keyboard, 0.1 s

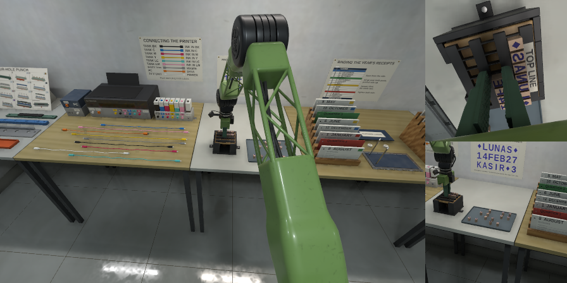R 67 709 893, 0 100 0, 8 0 100, 17. Base. Camera 794, 0 64 77, 100 0 0

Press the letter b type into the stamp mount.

> r7
